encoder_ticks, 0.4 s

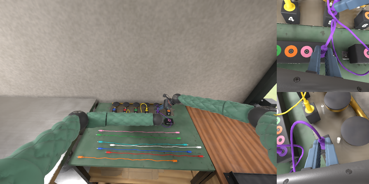R joints 71 41 -97 76 121 -40 -66, 904 -178 82, 14 66 -74, 98 -22 0, 11. L joints 61 18 -93 95 18 -70 82, 786 -137 72, 66 -12 -74, -18 -98 0, 11. Torso joints 882. Base. Camera 156 -1 813, 81 3 -58, 3 -100 0
2853,2511,945,2911,3430,1592,1301,11,2740,2248,984,3134,2249,1248,2982,11,882,0,0,2048

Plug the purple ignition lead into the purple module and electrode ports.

2848,2508,947,2905,3429,1593,1298,0,2737,2247,984,3129,2246,1252,2982,0,882,0,0,2048
